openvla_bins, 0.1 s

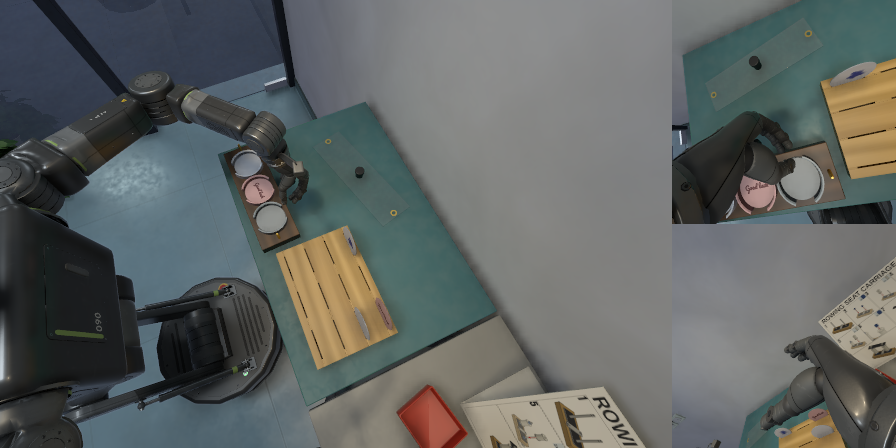R 40 266 337, 4 -86 50, 100 4 -2, 96, tips 15 -12 123, 21 106 124, 4 106 125, -13 107 122, -28 104 102. L -127 -68 822, -30 73 61, -68 29 -68, 14, tips 15 -33 124, 23 -61 125, 7 -62 125, -10 -40 66, -21 -39 60. Base. Camera 840, -1 -38 -92

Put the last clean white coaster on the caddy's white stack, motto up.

128 128 128 128 128 128 255 128 128 128 128 128 128 128 128 128 128 128 128 128 128 128 139 141 119 128 137 129 38 128 128 128 128 128 128 128 128 128 128 128 128 128 128 128 128 128 128
